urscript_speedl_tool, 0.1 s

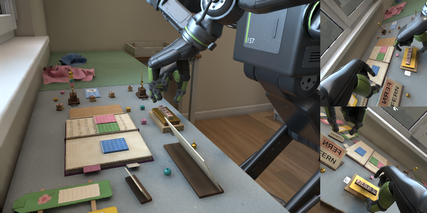R 27 253 714, 0 100 -8, -94 -3 -35, 43, tips 15 7 118, 15 87 120, 7 44 74, -10 40 65, -21 39 59. L 23 180 531, 1 100 1, 94 -1 -35, 14, tips 15 -26 125, 15 -68 125, 6 -43 74, -10 -40 66, -22 -39 60. Base. Camera 330, 1 36 93, 100 -2 0

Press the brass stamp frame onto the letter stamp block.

speedl(in_tool([-0.077, -0.029, -0.163, 0.00, 0.00, 0.00]), a=5) # right
rq_move(140) # right
set_thumb([0.000, 0.000, 0.000]) # right
set_index([0.000, 0.000, 0.000]) # right
set_middle([0.000, 0.000, 0.000]) # right
set_ring([0.000, 0.000, 0.000]) # right
set_little([0.000, 0.000, 0.000]) # right
speedl(in_tool([0.006, -0.001, 0.000, 0.00, 0.00, 0.00]), a=5) # left
rq_move(216) # left
set_thumb([0.000, 0.000, 0.000]) # left
set_index([0.000, 0.000, 0.000]) # left
set_middle([0.000, 0.000, 0.000]) # left
set_ring([0.000, 0.000, 0.000]) # left
set_little([0.000, 0.000, 0.000]) # left
set_base([0.000, 0.000, 0.00])
